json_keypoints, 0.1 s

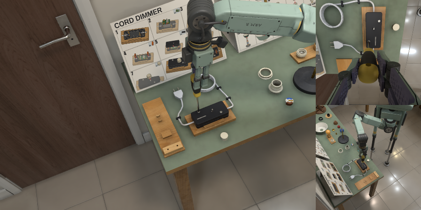R 669 -208 238, 6 4 -100, -68 73 -1, 31. Base. Camera 437 365 966, 35 -48 -80, -91 -40 -15
{"arm": {"points": [661.3, -212.5, 357.6, 686.0, -226.1, 238.3, 651.5, -188.9, 237.7]}, "base": [0.0, 0.0, 0.000]}

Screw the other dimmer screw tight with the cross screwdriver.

{"arm": {"points": [661.8, -213.1, 356.6, 675.9, -215.6, 237.1, 662.7, -200.7, 236.9]}, "base": [0.1, 0.0, 0.000]}
